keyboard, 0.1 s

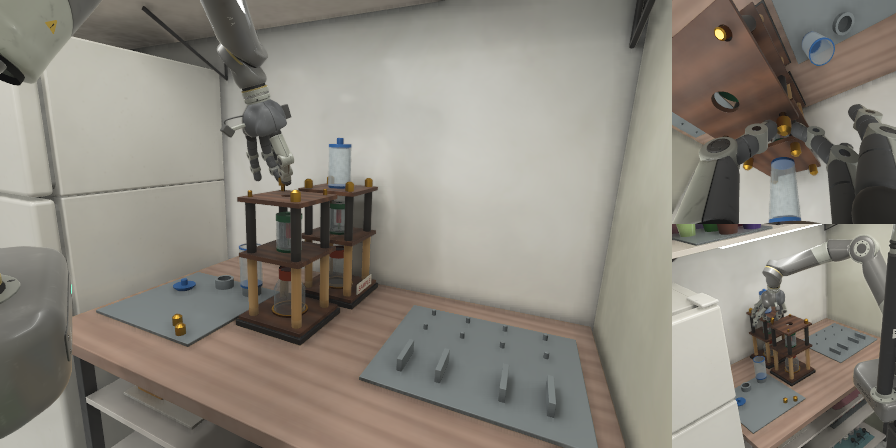R -131 78 908, 25 94 22, -53 -6 85, 16, tips 0 -21 176, 30 93 177, 0 19 178, -30 93 177. Base. Camera 417, 0 21 98, 100 -2 0

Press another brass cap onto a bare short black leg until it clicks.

> f3 x15
